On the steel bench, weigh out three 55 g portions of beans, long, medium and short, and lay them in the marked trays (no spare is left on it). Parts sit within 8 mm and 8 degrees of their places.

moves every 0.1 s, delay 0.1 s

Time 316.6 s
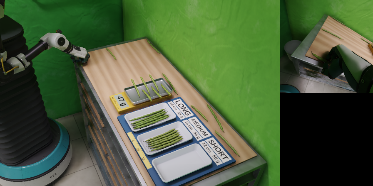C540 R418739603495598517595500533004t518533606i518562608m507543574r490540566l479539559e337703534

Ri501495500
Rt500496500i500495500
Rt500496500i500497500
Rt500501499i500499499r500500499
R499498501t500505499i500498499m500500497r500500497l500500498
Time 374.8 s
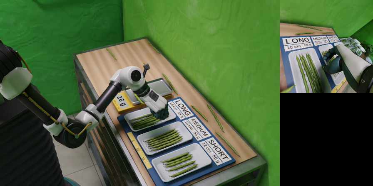C540 R519718478504600509593500462015t514532624i523561625m506561626r490540566l478539560e436698433

R475492556504476499500
R475493556504476500500
R475492556504475500500
R476493554504476500500
R478497549503479500500
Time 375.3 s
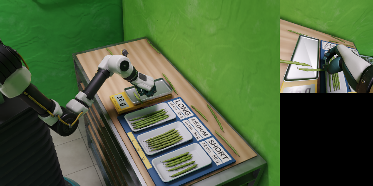C540 R504714511498599517599500513015t514532624i523561625m506561626r490540566l478539560e424700455

R481501543503481501500
R486508531503486501500
R492515516502493500500
R496515505
R498506500500499500500
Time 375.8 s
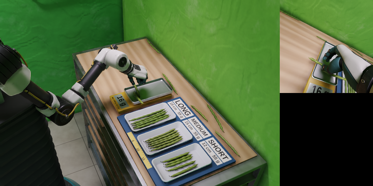C540 R497719528492598519593500537015t514532624i523561625m506561626r490540566l478539560e420700462

hold
R499498500
hold
R499502500t501497500i500503500m500503500
R499508499
